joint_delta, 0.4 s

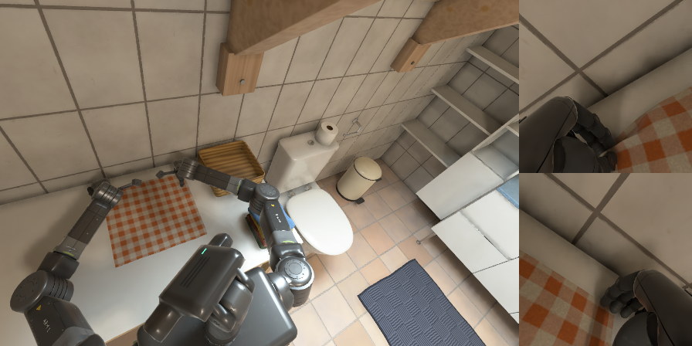R joints 75 23 -77 69 39 -67 57, 663 -136 15, 1 -2 -100, 99 -10 1, 55, tips 15 11 124, 21 82 125, 4 82 125, -13 83 122, -28 85 109. L joints 66 23 -63 73 26 -71 57, 664 147 14, 7 2 -100, -98 -18 -8, 0, tips 16 -42 122, 20 -57 125, 4 -57 125, -12 -53 122, -28 -54 109. Torso joints 250. Base. Camera -13 90 994, 45 -46 -76, -48 -85 23

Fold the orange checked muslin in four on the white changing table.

R498502500505498498503491t500509499i499496500m500498500r500493500l500493500 L500500500499500501500500t500494498i500506498m500502499r500499500l500499500 B500500500
